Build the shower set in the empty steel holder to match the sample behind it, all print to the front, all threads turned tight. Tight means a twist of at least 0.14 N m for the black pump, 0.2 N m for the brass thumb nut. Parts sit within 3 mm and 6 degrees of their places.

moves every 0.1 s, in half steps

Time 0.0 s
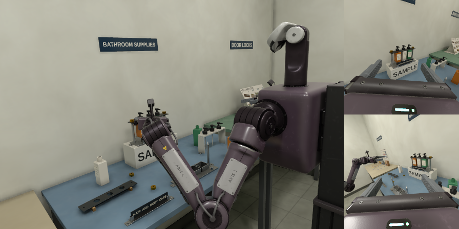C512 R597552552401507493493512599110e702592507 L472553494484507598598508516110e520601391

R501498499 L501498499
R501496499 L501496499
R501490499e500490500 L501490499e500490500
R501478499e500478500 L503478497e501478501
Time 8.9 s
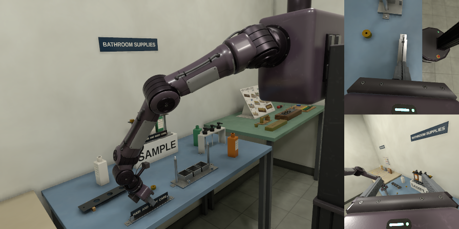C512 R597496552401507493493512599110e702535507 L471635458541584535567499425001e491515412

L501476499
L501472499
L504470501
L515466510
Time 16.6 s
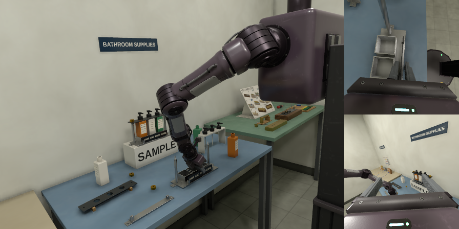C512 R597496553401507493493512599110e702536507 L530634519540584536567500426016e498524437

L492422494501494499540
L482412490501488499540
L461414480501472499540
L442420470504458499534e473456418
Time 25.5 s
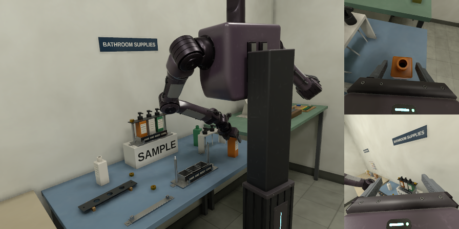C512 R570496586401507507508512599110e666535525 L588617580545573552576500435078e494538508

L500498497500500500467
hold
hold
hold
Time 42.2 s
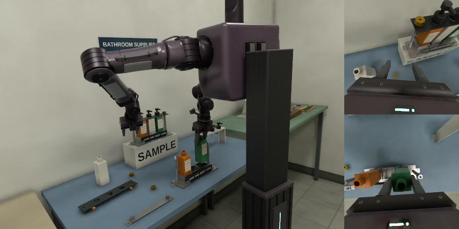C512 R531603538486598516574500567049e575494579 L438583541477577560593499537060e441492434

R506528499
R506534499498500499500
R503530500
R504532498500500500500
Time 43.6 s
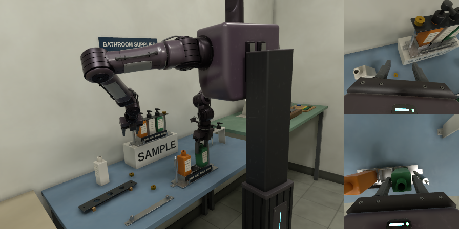C512 R532614538487598515574500567059e575501578 L438583541477577560593499537060e441492434

hold
hold
hold
R504472498 L482500487502516501512
R503440500500500500504 L460506477500534500500
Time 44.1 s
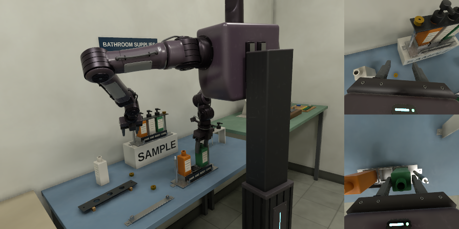C512 R532612538487598515574500567056e575500578 L436583540479577561595500533060e442491432

R501416498502500501500e503444510 L439512464500548500500
R503402500 L427512457500556500500
R511402516503500502500 L423514452500560500500
R521414536506502505500 L425514453500562500500
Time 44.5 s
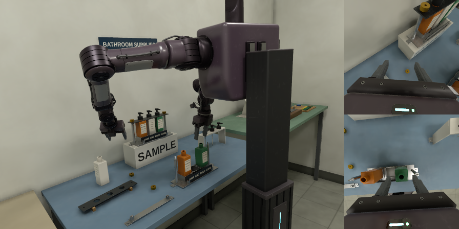C512 R532592539485598516574500567060e578487581 L421587531505577564600500493072e443490429

R536442562510502507500 L427514454500562500500
R547472584510502510500 L428512456500560500500
R549490590510502510500 L435512456500556500500
R549496588511502508500e599482512 L439510458502550501500e482514619
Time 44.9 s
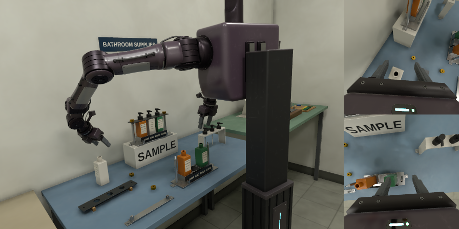C512 R541584555479595523575500566060e598479587 L404590521533577555587499450072e439494445

R547498586513502510500e612500508 L445506463502542501500e493522618
R549498588513502510500e646532500 L453500469502534501500e506540598
R555498592513502510500e659540483 L476500479500522500500e509540564
R556498595512504511500e656542463 L494498491
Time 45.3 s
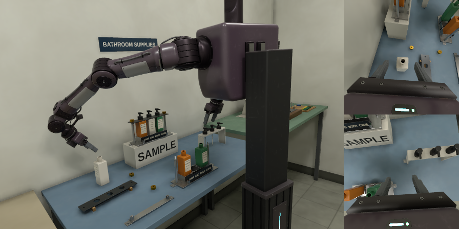C512 R551583575473591532576500565060e628483586 L394592515546576546571500429072e439499464

R555498597513504512500e644540449 L504496495499502502500
R556498598514502511500 L505498496
R555496597514502511500e595514441
R552496597514502511500e574514443
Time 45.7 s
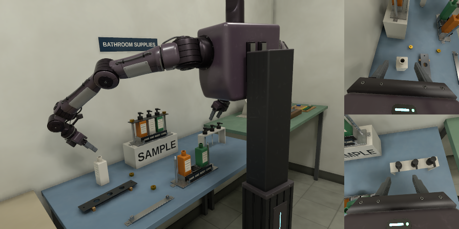C512 R563583597467585542578500563060e655488574 L394592515546576545570500429072e439500465

R551498594513502510500
R549496590513500510500
R542496577511500508500
R533498555508502506500
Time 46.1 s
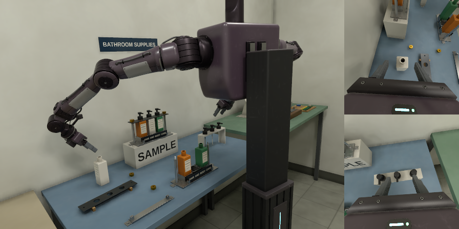C512 R572583615462579549579500562060e665490565 L394592515546576545570500429072e439500465

R520498530505502504500
R509498512
hold
hold
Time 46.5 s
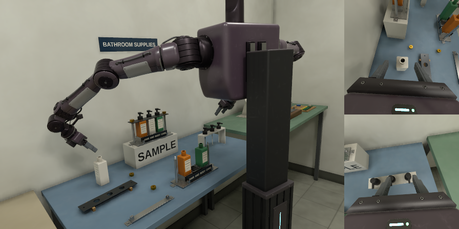C512 R575583621461577551579500561060e666490564 L394592515546576545570500429072e439500465

hold
hold
L504496498
L504494498
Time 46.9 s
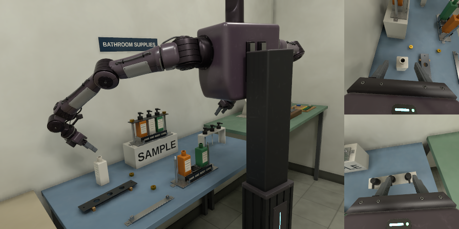C512 R575583621461577551579500561060e666490564 L394592515546576545570500429072e439500465

hold
L504496498
hold
hold
L508502503489498512494
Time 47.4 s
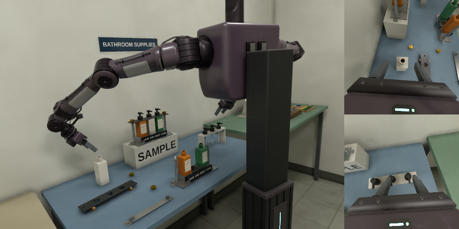C512 R575583621461577551579500561060e666490564 L394591515546576545570500429072e439499464

L512508507476498525500
L518510509466498535500
L521514509459498541500e498458506
L520510507456498542500e499480517
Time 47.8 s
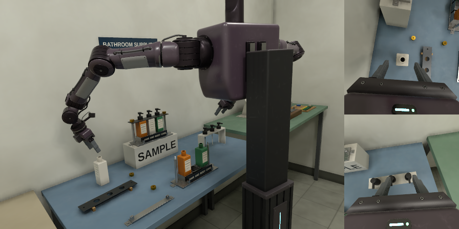C512 R575583621461577551579500561060e666490564 L397594518525593526572500430066e438487463

L516508505458498539500e502494527
R501498498 L511506506469498531500e501504528
L508504503479498521500e501510526
L506502499489500512500
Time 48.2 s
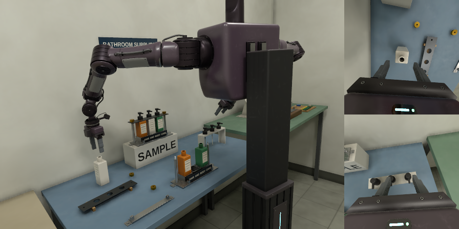C512 R575583621461577551579500561060e666490564 L400596519502600502573500431066e438487466

L502500497
hold
hold
hold
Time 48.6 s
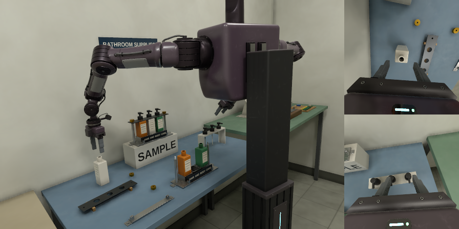C512 R575582621461577551579500561060e666490564 L400596519500600500572500431066e438487467

hold
L501500498
L500500500
L501500498
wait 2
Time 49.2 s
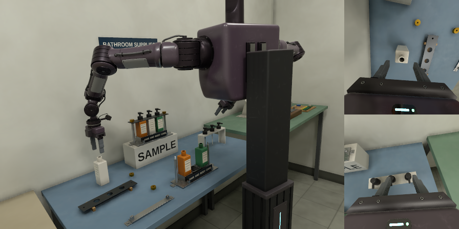C512 R575582621461577551579500561060e666490564 L400597519500600500572500431066e438487467

hold
L501524498500498500500
L501552498
L503566500
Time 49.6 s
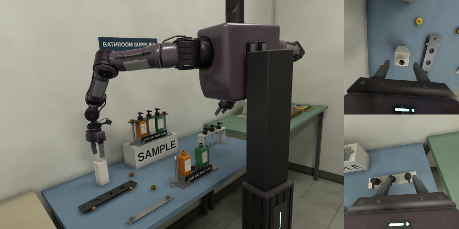C512 R575582621461577551579500561060e666490564 L399602519500600500573500432066e439490470

L503566500500500500500
L504558498
L504544498
L501522498
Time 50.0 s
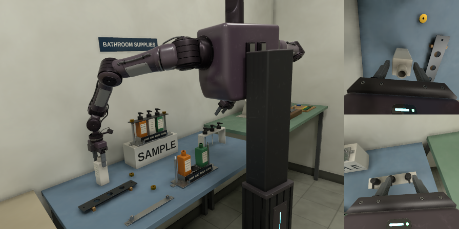C512 R575583621461577551579500561060e666490564 L400616519501600500573499432066e440498475

L501506498
hold
L502498497500500500479
hold
hold
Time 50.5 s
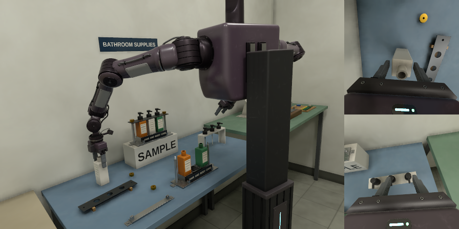C512 R575582621461577551579500561060e666490564 L400616519501600500573499432066e441499476

hold
hold
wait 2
L501498498500500500495
hold
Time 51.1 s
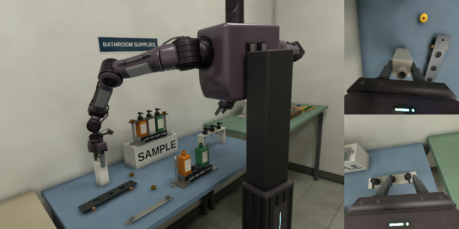C512 R575582621461577551579500561060e666490564 L400616519501600500573500432049e441499476

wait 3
L501496498
hold
hold
L504468498500498500500
L512440497500496500500
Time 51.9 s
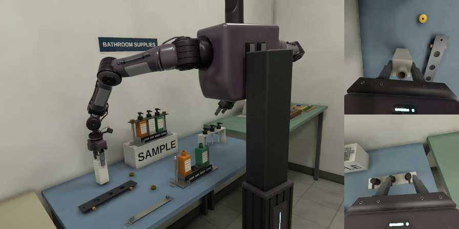C512 R575583621461577551579500561060e666490564 L400612519501600500574499432049e440498474

L543428500502486501500
L577430501500474500500
L595434504500470500500
L598438504500468500500
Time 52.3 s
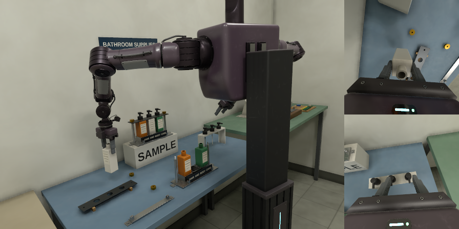C512 R575582620461576551579500561060e666490563 L416598520500600500585500447049e438489462

L598442504500468500500
L598442507500468497500
L598442507500466497500
L598442504500466500500
